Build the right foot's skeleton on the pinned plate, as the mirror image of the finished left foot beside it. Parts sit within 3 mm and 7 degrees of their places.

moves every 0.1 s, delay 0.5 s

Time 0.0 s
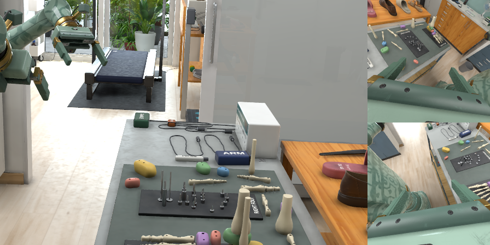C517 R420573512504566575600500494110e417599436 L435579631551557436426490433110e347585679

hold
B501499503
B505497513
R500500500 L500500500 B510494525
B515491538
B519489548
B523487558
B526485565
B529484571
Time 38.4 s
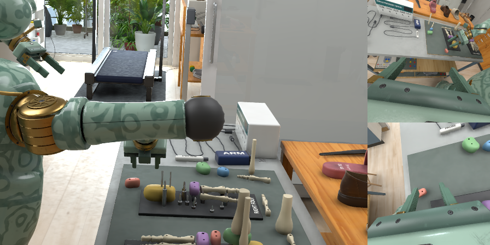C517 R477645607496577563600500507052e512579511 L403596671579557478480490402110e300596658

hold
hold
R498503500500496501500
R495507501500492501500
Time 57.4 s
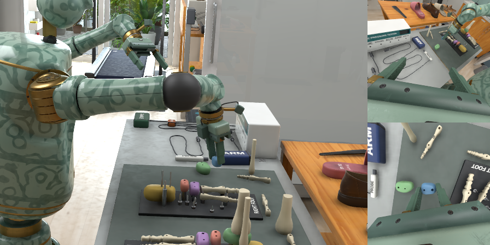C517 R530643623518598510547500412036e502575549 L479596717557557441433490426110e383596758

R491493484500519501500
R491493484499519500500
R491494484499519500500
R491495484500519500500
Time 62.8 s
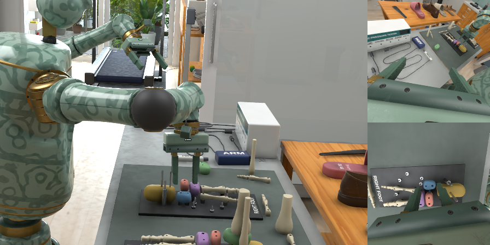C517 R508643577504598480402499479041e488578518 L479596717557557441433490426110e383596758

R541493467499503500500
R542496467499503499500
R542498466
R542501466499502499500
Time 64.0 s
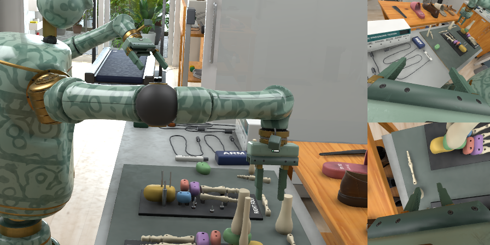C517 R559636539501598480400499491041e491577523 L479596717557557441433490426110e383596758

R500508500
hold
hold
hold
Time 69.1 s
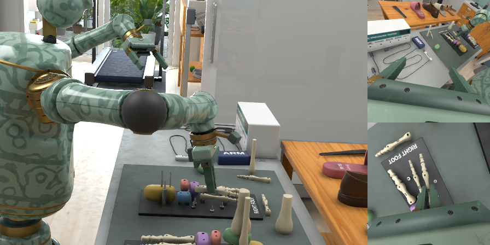C517 R524647576521598495480499402007e483578513 L479596717557557441433490426110e383596758

R500502500
R501503499499500499500
R500506499
R499509500
R500512500
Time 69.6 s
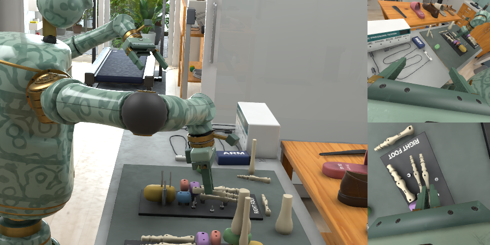C517 R523648577520598496483500402007e484579513 L479596717557557441433490426110e383596758

R500513500
R500511499
R500507499
R500503499
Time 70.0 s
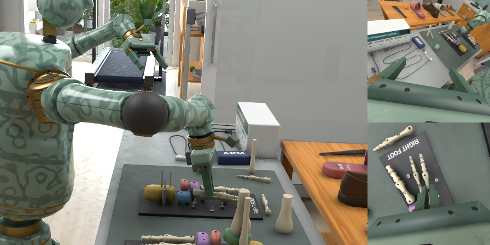C517 R524650576521598496483499402007e484579513 L479596717557557441433490426110e383596758

hold
hold
R500502499500500500510
R500502499500500500505
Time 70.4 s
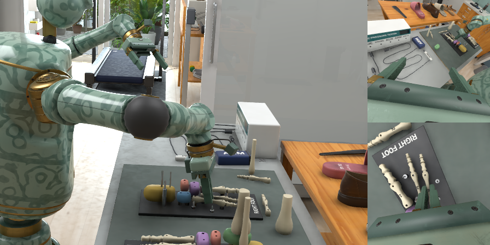C517 R524655577521598496483499401007e485581514 L479596717557557441433490426110e383596758

hold
R500500501
R500493501
R499483500
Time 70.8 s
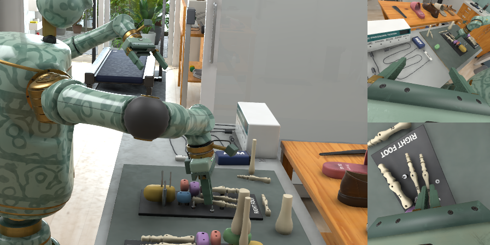C517 R524655577521598496483500401008e485582514 L479596717557557441433490426110e383596758

R499475503
R499472507500498499500
R500474518499496497540
R500478532499493494540e515484522
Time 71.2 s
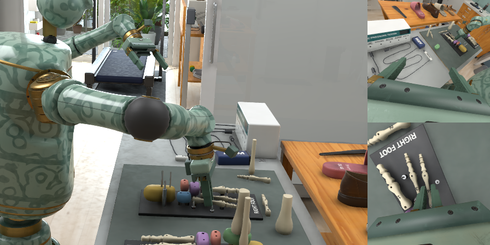C517 R524656577521598496483499401012e485582514 L479596717557557441433490426110e383596758

R501485544499491492540
R501492549499490491523
R500498551500490491500
R500501551500489491500
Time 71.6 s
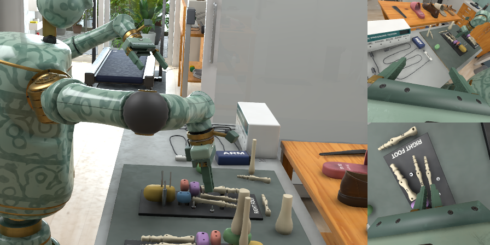C517 R524646579522597496485500401017e484578514 L479596717557557441433490426110e383596758

R500503552501489491500
R501505551501489491500
R500507551501489491500
R500508551502489490500e511504543
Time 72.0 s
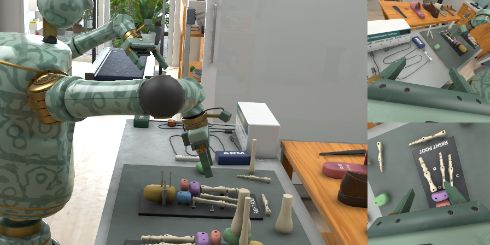C517 R524641597534594498498499400075e492573525 L479596717557557441433490426110e383596758

R500509548502490491500e508505541
R500510543502491492500e506509535
R500510534502493494500e504510527
R500509522502495496500e502508518
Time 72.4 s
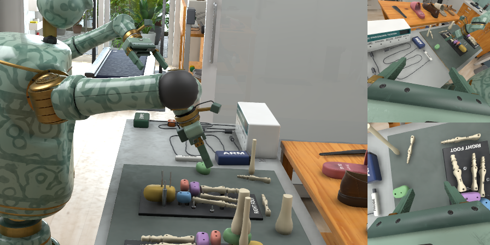C517 R523642619545589506514499401075e500573543 L479596717557557441433490426110e383596758

R500506512501497497500
hold
R500500501
hold
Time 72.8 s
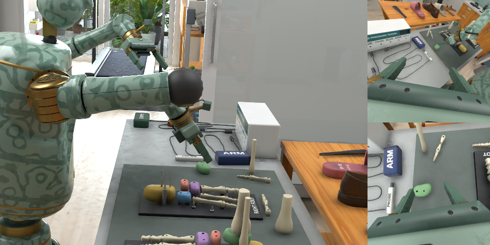C517 R522647639554583515527500404075e503575561 L479596717557557441433490426110e383596758

hold
R500504499
R501510499500500501500
R501516499
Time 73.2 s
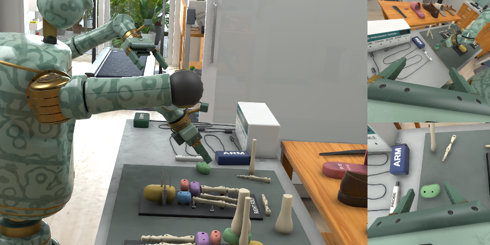C517 R522649644556581518531500405075e504577567 L479596717557557441433490426110e383597758

R501517500
R500513500
R499507500
hold
hold
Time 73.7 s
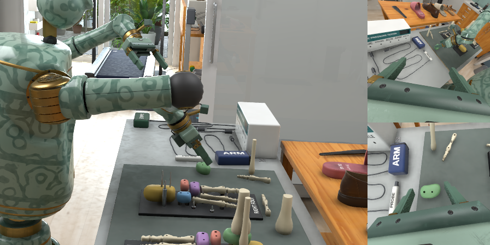C517 R522651644556581518531500405075e504579567 L479596717557557441433490426110e383597758

R500500499500501500460
R500500499500501500460
R499500500500500500460
R499500500500500500490
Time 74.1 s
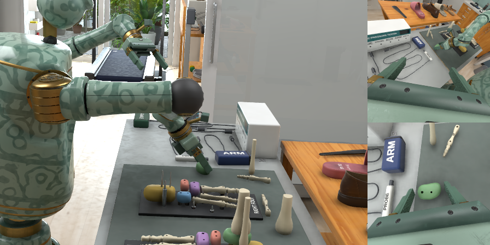C517 R523656644555581518531500405075e504583568 L479596717557557441433490426110e383597758

R499500500500500500490
R500500500500500500490
hold
hold
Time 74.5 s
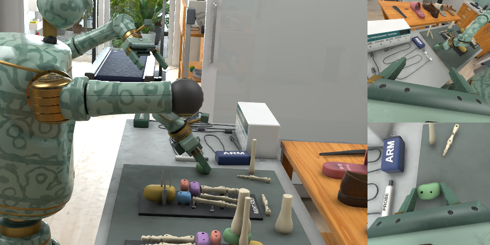C517 R523657644556581518530500405058e504583568 L479596717557557441433490426110e383597758

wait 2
R499492500
R500485499500499500500
R501483494500496500500
R502486487500493500500
R504487479500488500500
R505486473500484500500
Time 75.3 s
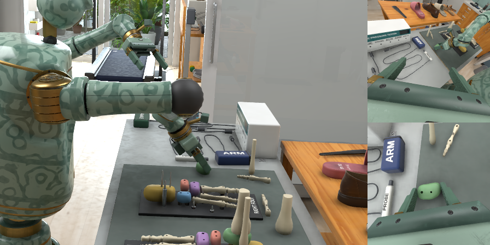C517 R523657644555581518530500405058e504583568 L479596717557557441433490426110e383597758

R503486470500482500500e489492449
R501486470500481500500e485493450
R499487471500481500500e482495451
R498487471501481500500e479495455
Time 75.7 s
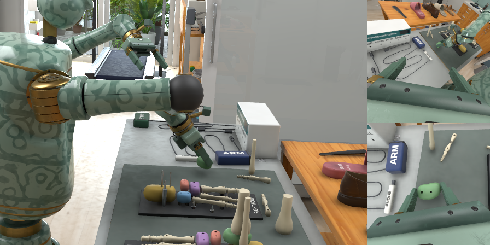C517 R523650641554581522537500407058e504579563 L479596717557557441433490426110e383597758

R495487472500481500500e477496456
R492488472500481500500e476498462
R490489473500481500500
R489489474500481500500
